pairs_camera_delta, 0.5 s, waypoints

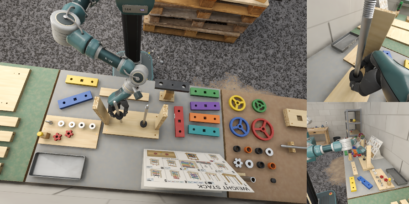R -159 58 774, -2 76 65, -98 11 -16, 18, tips 16 25 124, 16 70 125, 6 45 63, -10 43 56, -22 42 51. Base. Camera 933, 10 -34 -93

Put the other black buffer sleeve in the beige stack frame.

position x=-10 y=+35 z=+94 grip=-15 thumb thumb_x=+1 thumb_y=+19 thumb_z=-5 index index_x=+2 index_y=-18 index_z=-5 middle middle_x=+0 middle_y=-1 middle_z=+0 ring ring_x=+0 ring_y=+0 ring_z=-1 little little_x=+1 little_y=-1 little_z=+1 | base forward=+0 left=+0 turn_left=+0.0
